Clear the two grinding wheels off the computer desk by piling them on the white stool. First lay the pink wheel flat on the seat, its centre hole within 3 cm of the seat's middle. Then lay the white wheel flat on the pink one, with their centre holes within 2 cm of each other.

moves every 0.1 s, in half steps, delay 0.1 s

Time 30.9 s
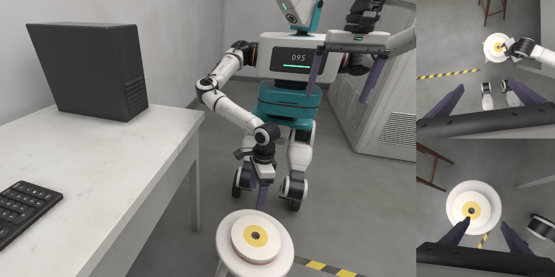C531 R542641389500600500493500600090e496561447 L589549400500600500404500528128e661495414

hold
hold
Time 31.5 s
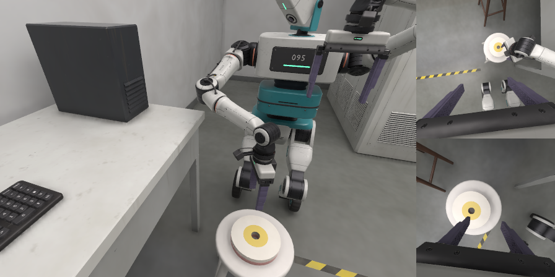C531 R542641389500600500493500600090e496561447 L589549400500600500404500528128e661495414

hold
hold
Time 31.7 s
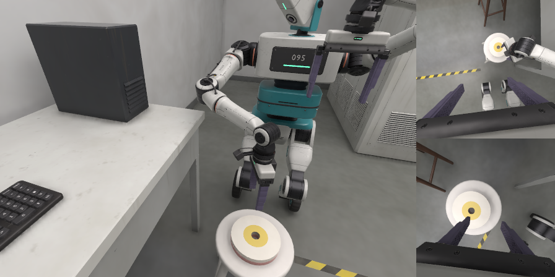C531 R542641389500600500493500600090e496561447 L589549400500600500404500528128e661495414

done
